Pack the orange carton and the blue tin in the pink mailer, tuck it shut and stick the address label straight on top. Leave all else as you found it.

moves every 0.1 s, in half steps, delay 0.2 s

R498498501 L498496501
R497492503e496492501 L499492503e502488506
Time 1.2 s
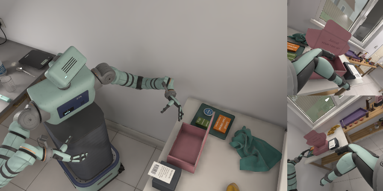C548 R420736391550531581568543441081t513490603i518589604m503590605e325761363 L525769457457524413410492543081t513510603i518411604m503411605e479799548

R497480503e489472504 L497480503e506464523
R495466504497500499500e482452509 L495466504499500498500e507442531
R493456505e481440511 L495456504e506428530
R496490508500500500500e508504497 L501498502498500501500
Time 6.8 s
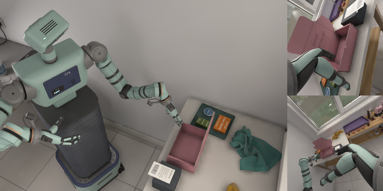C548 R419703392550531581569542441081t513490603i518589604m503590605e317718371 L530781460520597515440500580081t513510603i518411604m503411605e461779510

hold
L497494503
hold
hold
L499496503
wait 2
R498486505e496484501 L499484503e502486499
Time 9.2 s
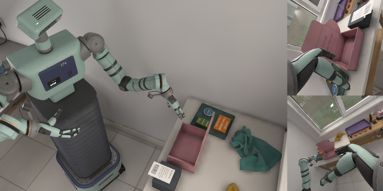C548 R423690392548531582571541443081t513490603i518589604m503590605e318702370 L532768462520597515438501578081t513510603i518411604m503411605e463765511

B553498545
L503500501 B558498549
B560499551
B560499550
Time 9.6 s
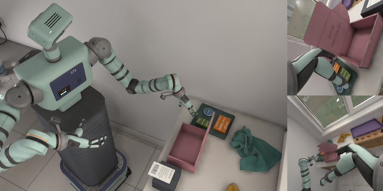C548 R451691381538531587577542452081t513490603i518589604m503590605e345702351 L550768465517597518428500570081t513510603i518411604m503411605e473765507

B558498549
B554498545
B547498540
B538498533
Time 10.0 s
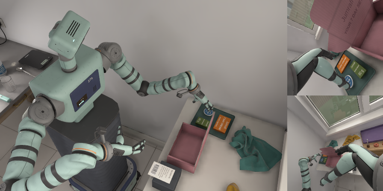C548 R485691376524531592584542464081t513490603i518589604m503590605e385701329 L570769473514597520419500558081t513510603i518411604m503411605e487765503

B529499525
B518499515
hold
hold
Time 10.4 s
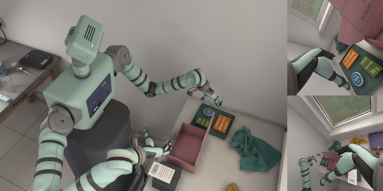C548 R505691374516531594586542472081t513490603i518589604m503590605e413701318 L581769479512597521414500551081t513510603i518411604m503411605e497765502

L494494502m500501500 B500500500
L506506498t500497501i500502501
L520520491t500491503i500506502m500503501
L533536486t500497501i500502501m500501500
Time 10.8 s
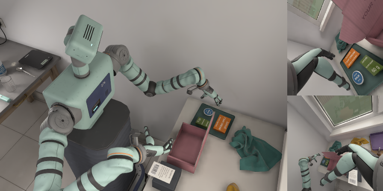C548 R505690376515531594587541472081t513490603i518589604m503590605e416701317 L581768481513597521413501550081t513510603i518411604m503411605e498765501

L541550483t500501500m500501500
L546560480
L549564476
L550562478
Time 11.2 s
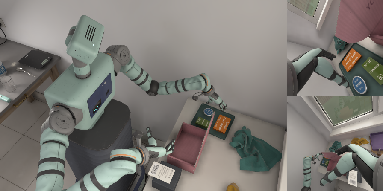C548 R507691375515531594587542472081t513490603i518589604m503590605e417701317 L589778477512597521413499550081t513507604i518414605m503413605e500763502

L544554480
L533540484
L520524491
L508508497
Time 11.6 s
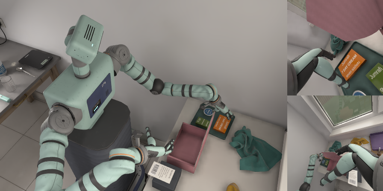C548 R506691375515531594587542472081t513490603i518589604m503590605e416701317 L599791472512597521413499550081t513508604i518414605m503413605e506759500

hold
hold
hold
L498508501m500501500
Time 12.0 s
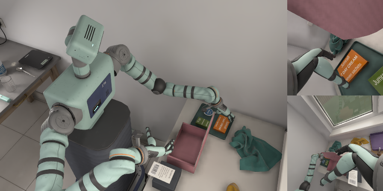C548 R506691375515531594587542472081t513490603i518589604m503590605e416701317 L601794471512597521413500550081t513508604i518414605m503413605e508757499

L499520498
L499534498
L499542498
L499536498
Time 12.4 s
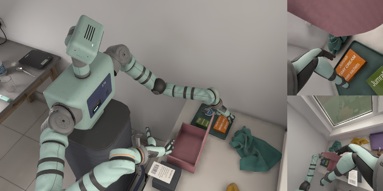C548 R506691375515531594587542472081t513490603i518589604m503590605e416701317 L602797471512597521413500550081t513508604i518414605m503413605e508757499

L497524499
L493512505
L487502507
L491500505
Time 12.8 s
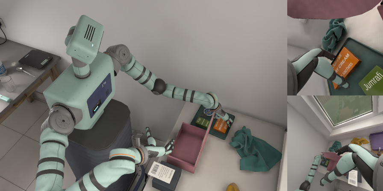C548 R506691375515531594587542472081t513490603i518589604m503590605e416701317 L601805470512597521413500550081t513508604i518414605m503413605e508757499

L498502501
L502504499
L500508500
hold
